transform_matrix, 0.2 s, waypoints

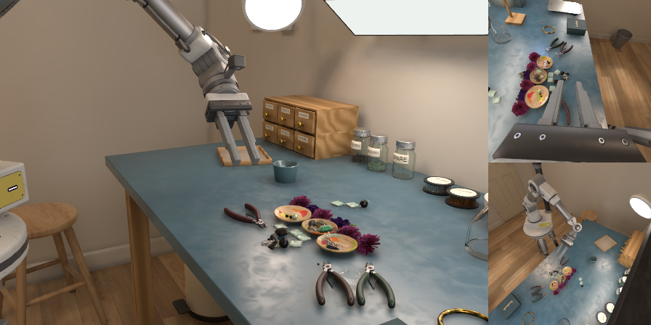R 517 220 125, 49 -62 -62, -76 -65 5, 24. Camera 746 -500 329, -29 92 -27, 95 30 -1
matrix: 0.429 -0.759 0.490 0.517 -0.446 -0.650 -0.616 0.220 0.785 0.045 -0.617 0.125; gripper: 0.024

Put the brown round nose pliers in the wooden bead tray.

matrix: 0.323 -0.861 0.393 0.561 -0.512 -0.508 -0.693 0.199 0.796 0.023 -0.605 0.111
